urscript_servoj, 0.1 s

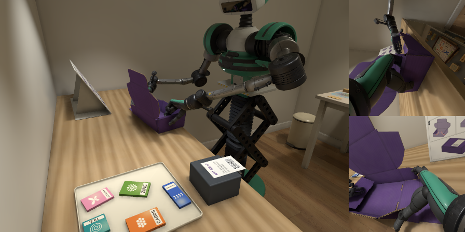R joints 5 26 6 92 83 -60 3, 494 -219 46, 0 85 -52, 100 0 -1, 96, tips 15 -36 106, 21 130 107, 4 130 108, -13 131 104, -30 124 85. L joints 81 51 -110 111 22 -9 3, 473 37 51, 63 -18 -76, 9 98 -16, 42, tips 15 -20 125, 23 -82 125, 6 -72 125, -10 -40 64, -22 -39 57. Torso joints 294. Base. Camera 857 893 475, -40 -83 -39, -90 43 1
servoj([0.0854, 0.4612, 0.1027, 1.6023, 1.4572, -1.0407, 0.0442]) # right
rq_move(0) # right
set_thumb([0.015, -0.036, 0.106]) # right
set_index([0.021, 0.130, 0.107]) # right
set_middle([0.004, 0.130, 0.108]) # right
set_ring([-0.013, 0.131, 0.104]) # right
set_little([-0.030, 0.124, 0.085]) # right
servoj([1.4148, 0.8986, -1.9267, 1.9453, 0.3916, -0.1495, 0.0545]) # left
rq_move(144) # left
set_thumb([0.015, -0.020, 0.125]) # left
set_index([0.023, -0.082, 0.125]) # left
set_middle([0.006, -0.072, 0.125]) # left
set_ring([-0.010, -0.040, 0.064]) # left
set_little([-0.022, -0.039, 0.057]) # left
set_torso([0.294])
set_base([0.000, 0.000, 0.0000])

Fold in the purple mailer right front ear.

servoj([0.1236, 0.4678, 0.0806, 1.5620, 1.4885, -1.0883, -0.0049]) # right
set_thumb([0.015, -0.036, 0.107]) # right
set_little([-0.031, 0.125, 0.083]) # right
servoj([1.4181, 0.8968, -1.9325, 1.9420, 0.3943, -0.1441, 0.0538]) # left
rq_move(150) # left
set_thumb([0.015, -0.021, 0.125]) # left
set_index([0.024, -0.080, 0.125]) # left
set_little([-0.021, -0.039, 0.057]) # left
set_base([0.000, 0.000, 0.0002])
